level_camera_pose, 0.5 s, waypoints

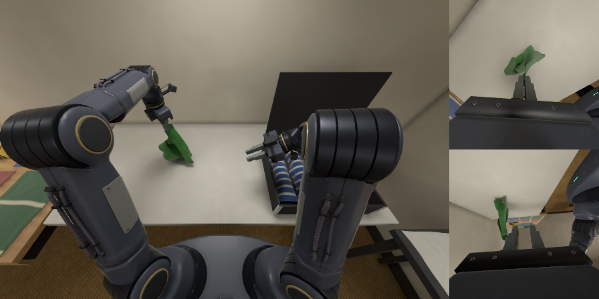R 96 450 364, -85 53 0, 0 0 -100, 25. L -251 425 498, 0 99 11, 72 7 -69, 2. Base. Head 0 49. Camera 686, 0 75 66, 100 0 0
R524612341415553500500500400025 L437606374500599511572507431002 B500500500 E500500

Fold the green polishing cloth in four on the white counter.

L444589361501600507544506410000 E499500
